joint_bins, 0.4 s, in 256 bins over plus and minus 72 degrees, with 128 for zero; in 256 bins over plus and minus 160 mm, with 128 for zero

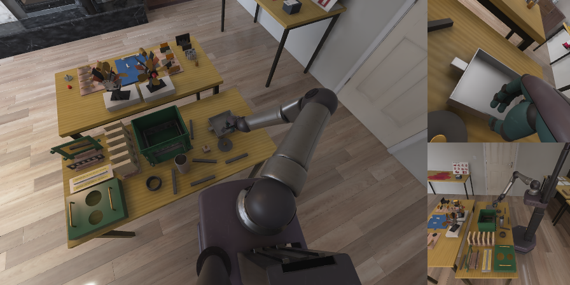R joints 42 88 37 92 15 -23 -74, 568 -37 54, 0 0 -100, 98 19 0, 14, tips 15 33 124, 24 61 126, 6 61 125, -10 40 65, -21 39 59. Torso joints 836. Base. Camera 7 143 982, 46 -7 -88, -14 -99 0

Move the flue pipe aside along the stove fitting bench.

120 113 124 138 144 128 130 197 128 103 128 127 153 127 128 152 128 128 128 128 128 128 128 128 128 128 128
